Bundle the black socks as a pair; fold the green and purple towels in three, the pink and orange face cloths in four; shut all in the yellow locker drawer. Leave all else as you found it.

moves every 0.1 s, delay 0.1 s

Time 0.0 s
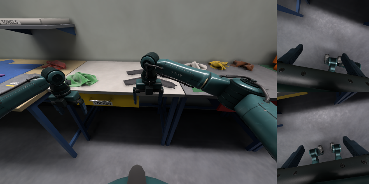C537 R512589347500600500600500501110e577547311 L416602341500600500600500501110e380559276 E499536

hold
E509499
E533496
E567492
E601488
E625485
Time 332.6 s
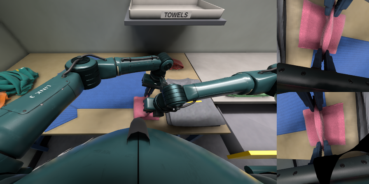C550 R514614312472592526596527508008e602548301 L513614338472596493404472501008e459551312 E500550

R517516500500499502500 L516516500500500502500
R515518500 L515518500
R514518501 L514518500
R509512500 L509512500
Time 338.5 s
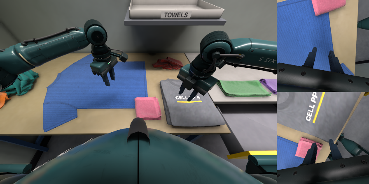C550 R551587317502600503558501418034e619532285 L466586338500600500463500407035e400542302 E500550

R503498509499516502500 L482499491500482501500
R502499509499516501500 L484499490500483500500
R500500505499510501500 L490499493500489500500
R500500502
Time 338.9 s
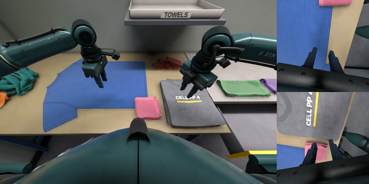C550 R552586320501600500538500407034e618531285 L458585334500600500488500401035e394541297 E500550

R500501500500500500500 L500500500
hold
R500500500
B500502500
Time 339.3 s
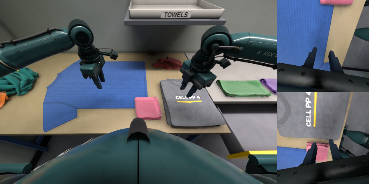C550 R552586321500600500535500406034e618531286 L457585333499600500491500400035e393541296 E500550

B500505500
B500509500
B500512500
B500516500
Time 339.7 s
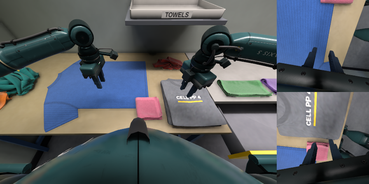C550 R552586321500600500535500406034e618531286 L457585333499600500491500400035e393541296 E500550

B500520500
B499523500
B499526500
B500528500
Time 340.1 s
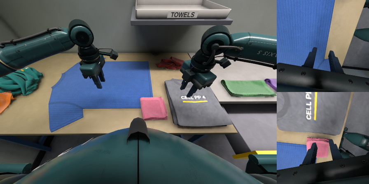C550 R552586321500600500535500406034e618531285 L457585333499600500491500400035e393541296 E500550

B500531501
B500533501
B500536500
B500537500
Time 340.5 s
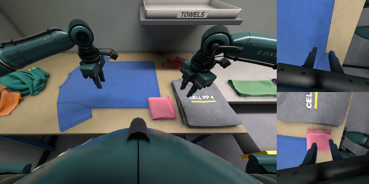C551 R552586321500600500535500406034e618531285 L457585333499600500491500400035e393541296 E500550

B500539500
B500539500
B500539500
B500540501
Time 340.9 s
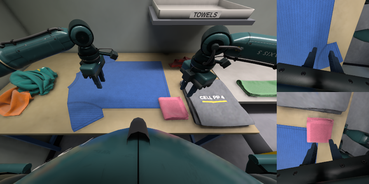C550 R552586321501600500535500406034e619531286 L457585333499600500491500400035e393541296 E500550

B500541501
B500541500
B500540500
B500539500
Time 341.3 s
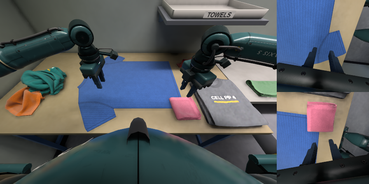C550 R552586321501600500535500406034e619531286 L457585333499600500491500400035e393541296 E500550

B500538500
B500536500
B500534500
B500532501
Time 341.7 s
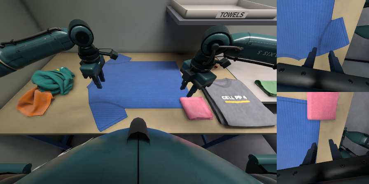C550 R552586321501600500535500406034e618531286 L457585333499600500491500400035e393541296 E500550

B500529501
B500526500
B500524500
B499520500
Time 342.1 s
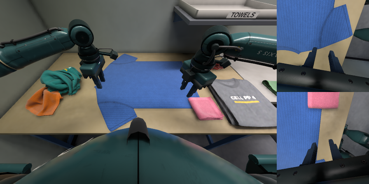C550 R552586321501600500535500406034e618531286 L457585333499600500491500400035e393541296 E500550

B499517500
B500513500
B500510500
B500506500
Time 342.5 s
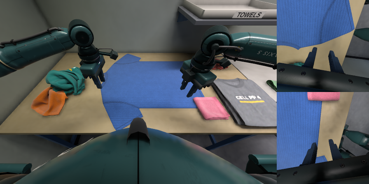C550 R552586321501600500535500406034e618531286 L457585333499600500491500400035e393541297 E500550

hold
hold
hold
hold
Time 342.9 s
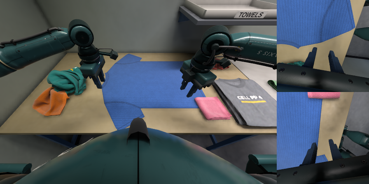C550 R552586321501600500535500406034e618531286 L457585333499600500491500400035e393541296 E500550

hold
L491502497500492500500
L482503495501485500500
L477505494501481500500
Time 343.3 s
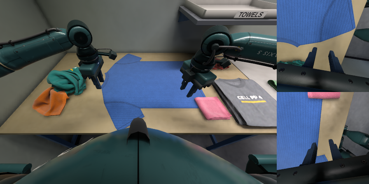C550 R552586321500600500535500406034e618531285 L455586333499600500498500400035e392541296 E500550

L477505494501481500500
L476506494500481500500
L476507494500481500500
L476508494500481500500
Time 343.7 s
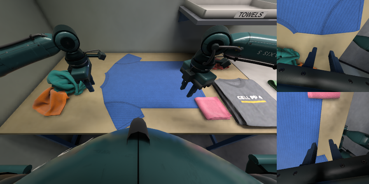C550 R552586321500600500535500406034e618531286 L445588330499600501525501403035e385542288 E500550

L475508494501481501500
L474508494501481501500
L474509494501481500500
L474510494500482500500
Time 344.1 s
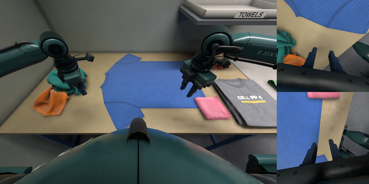C550 R552586321500600500535500406034e618531286 L435592328498600502551502414035e379543280 E500550

L474510494500482500500
L473510494501481500500
L472510494501481500500
L471511494501481501500
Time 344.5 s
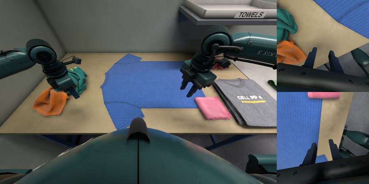C550 R552586321500600500535500406034e618531286 L424596325498600502572503431035e373544271 E500550

L471511494500481501500
L468512494500481501500
L464512493500481501500
L462513492501481501500
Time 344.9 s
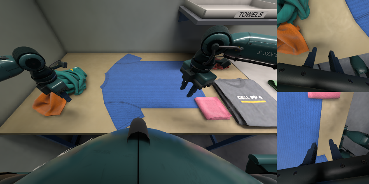C550 R552586321500600500535500406034e618531286 L411601323496600502588504453035e370543261 E500550

L462514492501481501500
L463515493500481501500
L467517494500482501500
L472519496500481501500
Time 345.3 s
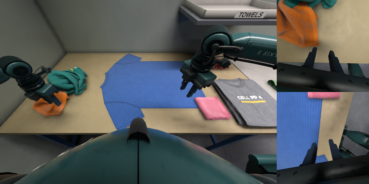C550 R552586321500600500535500406034e618531286 L395607319495600501598505479035e367542252 E500550

L478522496500483501500
L485529498500488501500
L491534499
L497523500
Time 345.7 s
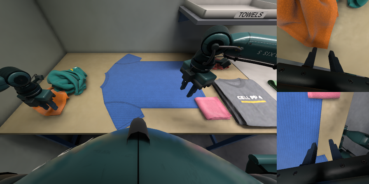C550 R552586321500600500535500406034e618531286 L387617318493600500600507500035e367543249 E500550

L499508500
L500500501
hold
L500501500
L502505501
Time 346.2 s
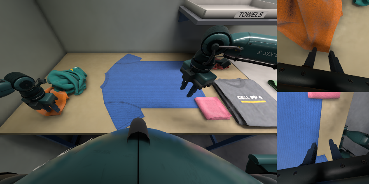C550 R552586321500600500535500406034e618531286 L386621318493600500600507499035e367544250 E500550

L503509501
L503511502
L503511501501499500500
L502507501
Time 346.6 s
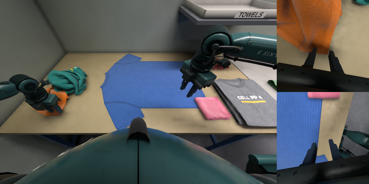C550 R552586321500600500535500406034e618531286 L387625319493600500600507499035e367545252 E500550

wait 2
L500500500
hold
L500501500
L499503500
L499504500
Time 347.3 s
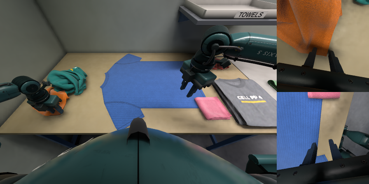C550 R552586321500600500535500406034e618531286 L388626319493600501600507500035e367545252 E500550

L500503500
L500503500
L500503500
L500503500
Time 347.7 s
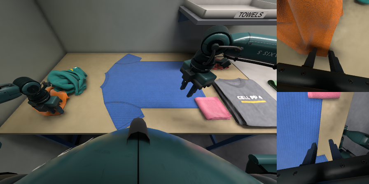C550 R552586321500600500535500406034e618531286 L387628319493600501600507500035e368546252 E500550

L500503500
L500503500500500500497
L500503500500500500490
hold
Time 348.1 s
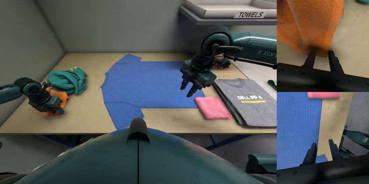C550 R552586321500600500535500406034e618531286 L387628319493600501600507500034e367546253 E500550

L501503499499501500509
hold
L500503499500500499500
hold
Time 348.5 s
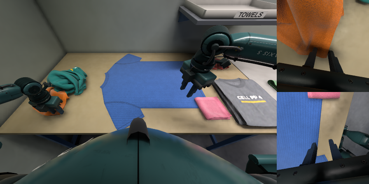C550 R552586321500600500535500406034e618531286 L387628319492600500600508500033e368546253 E500550

hold
L501503499499500500490
L501503499499500500490
L501503499500500500490
